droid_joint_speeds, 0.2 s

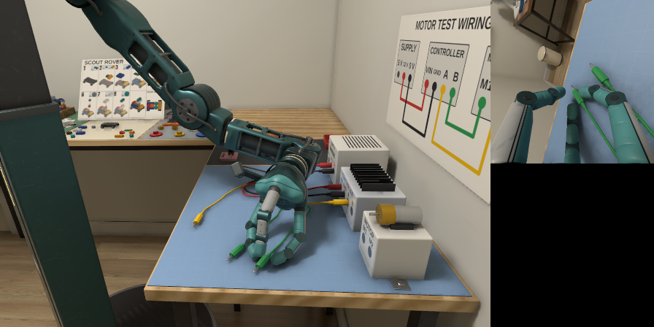R joints 61 34 41 -90 -98 -75, 96 -489 25, -74 -29 -61, 57 22 -79, 26, tips 0 -22 152, 18 11 152, -18 11 152. Torso joints 641. Base. Camera -211 -781 364, 63 68 -39, 72 -69 -3

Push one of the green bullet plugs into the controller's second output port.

[0.01, 0.08, -0.26, 0.02, 0.01, 0.18, 0.90, 0.000, 0.040, -0.001, -0.035, -0.021, -0.001, 0.039, -0.023, -0.002, 0.000, 0.000, 0.000, 0.00]
